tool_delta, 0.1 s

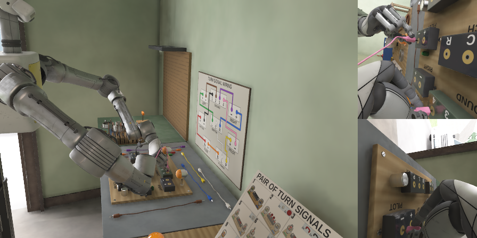R -133 613 1137, 37 74 56, -82 -3 57, 0, tips 17 40 134, 18 62 136, 7 48 69, -11 46 61. L -43 613 1297, 67 74 -9, 11 3 99, 0, tips 17 -39 134, 17 -61 135, 7 -48 68, -11 -46 60. Base. Camera 680, 1 27 96, 100 -3 0

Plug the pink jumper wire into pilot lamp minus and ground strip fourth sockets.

R505499508500500500500t505529488i505471486m500500500 L505501506500500500501t503469485i507532483m500500500r500500500 B500500500
